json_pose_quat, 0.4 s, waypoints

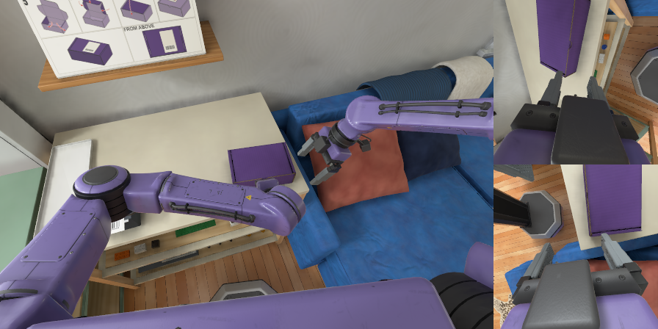R 459 -231 952, -6 42 -90, 99 12 -1, 94. L 392 -79 941, 57 4 -82, -82 -5 -57, 50. Base. Head -6 57. Camera 120 -8 1520, 54 -6 -84, -11 -99 0
{"right": {"position": [0.459, -0.231, 0.952], "rotation": [0.166, -0.648, -0.729, -0.144], "gripper": 0.094}, "left": {"position": [0.392, -0.079, 0.941], "rotation": [0.222, -0.696, 0.651, -0.204], "gripper": 0.050}, "base": [0.000, 0.000, 0.000], "head": [-0.105, 0.996]}

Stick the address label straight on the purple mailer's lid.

{"right": {"position": [0.470, -0.229, 0.951], "rotation": [0.155, -0.653, -0.728, -0.136], "gripper": 0.054}, "left": {"position": [0.389, -0.067, 0.939], "rotation": [0.232, -0.693, 0.649, -0.211], "gripper": 0.030}, "head": [-0.107, 0.994]}
